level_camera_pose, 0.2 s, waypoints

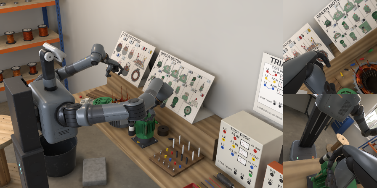R 28 1107 1705, -1 100 0, -99 -1 17, 0, tips 17 35 107, 25 55 109, 6 44 72, -13 40 65. L -174 1003 2076, 0 100 0, -79 -1 -62, 28, tips 17 -16 108, 27 -78 109, 6 -44 75, -13 -40 66. Base. Camera 1292, 0 48 88, 100 0 0
R507777676499600500401499517000t500500500i500500500m500500500r500500500 L457751769500600500421499438028t500500500i500500500m500500500r500500500 B500500500

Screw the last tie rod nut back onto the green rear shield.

R507777676500600500413500550000t501504498i500496498m500500497r500500497 L457751769500600500421499438029
